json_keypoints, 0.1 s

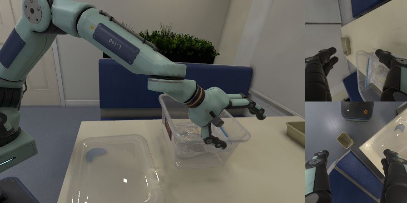R 532 9 335, 0 0 -100, 0 100 0, 152, tips 0 -92 177, 15 90 178, -15 90 178. L 841 538 232, 64 56 -53, -39 -35 -85, 112, tips 0 68 176, 15 -67 178, -15 -67 178. Camera 837 38 500, -46 77 -44, 83 55 10
{"right": {"points": [532.1, 8.7, 455.2, 532.2, -77.5, 335.2, 532.2, 94.8, 335.2], "thumb": [0.0, -91.8, 176.7], "index": [15.2, 90.1, 178.2], "middle": [-15.2, 90.1, 178.2]}, "left": {"points": [764.8, 470.3, 295.4, 815.2, 514.5, 175.9, 867.2, 561.2, 288.5], "thumb": [0.0, 68.0, 176.5], "index": [15.2, -67.1, 178.4], "middle": [-15.2, -66.9, 178.2]}}

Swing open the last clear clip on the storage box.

{"right": {"points": [532.0, 8.6, 455.3, 532.1, -77.5, 335.3, 532.1, 94.8, 335.3]}, "left": {"points": [764.5, 470.2, 293.1, 814.9, 514.5, 173.7, 866.8, 561.1, 286.1], "thumb": [0.0, 68.3, 176.3], "index": [15.2, -67.6, 178.5], "middle": [-15.2, -66.8, 178.2]}}
